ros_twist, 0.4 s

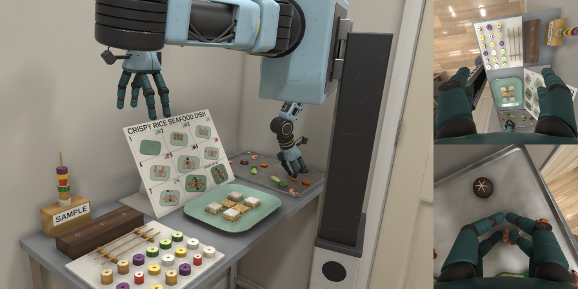R 110 -474 26, -27 -32 -91, -76 65 0, 0, tips 19 -9 129, 19 7 128, -19 13 130, -19 -13 130. L 341 240 390, 0 0 -100, 93 -36 0, 112, tips 19 66 131, 19 -66 131, -19 -66 131, -19 66 131. Base. Camera -134 899 560, 38 -87 -30, -91 -41 4

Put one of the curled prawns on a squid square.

right_twist: {linear: {x: -0.001, y: 0.000, z: 0.050}, angular: {x: 0.00, y: 0.00, z: 0.00}}
right_gripper: {position: 0.000}
right_thumb: {thumb_x: 0.000, thumb_y: 0.000, thumb_z: 0.000}
right_index: {index_x: 0.000, index_y: 0.000, index_z: 0.000}
right_middle: {middle_x: 0.000, middle_y: 0.000, middle_z: 0.000}
right_ring: {ring_x: 0.000, ring_y: 0.000, ring_z: 0.000}
left_twist: {linear: {x: 0.000, y: -0.001, z: 0.000}, angular: {x: 0.00, y: 0.00, z: 0.00}}
left_gripper: {position: 0.112}
left_thumb: {thumb_x: 0.000, thumb_y: 0.000, thumb_z: 0.000}
left_index: {index_x: 0.000, index_y: 0.000, index_z: 0.000}
left_middle: {middle_x: 0.000, middle_y: 0.000, middle_z: 0.000}
left_ring: {ring_x: 0.000, ring_y: 0.000, ring_z: 0.000}
cmd_vel: {linear: {x: 0.000, y: 0.000}, angular: {z: 0.000}}
